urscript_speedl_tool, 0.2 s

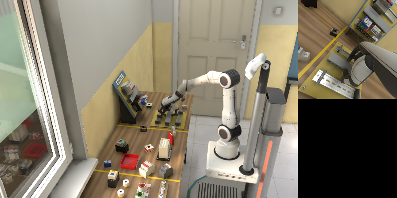R 117 1177 1814, 3 100 -1, -98 3 18, 22, tips 24 36 155, 24 95 157, 9 64 90, -14 60 80, -31 60 72. Camera 1215, -2 49 87, 100 3 0

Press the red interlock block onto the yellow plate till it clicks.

speedl(in_tool([-0.002, -0.004, -0.079, 0.00, 0.00, 0.00]), a=5)
rq_move(198)
set_thumb([-0.003, -0.013, 0.003])
set_index([-0.004, 0.025, 0.005])
set_middle([0.000, -0.011, 0.042])
set_ring([0.000, -0.003, 0.022])
set_little([-0.002, -0.012, 0.019])
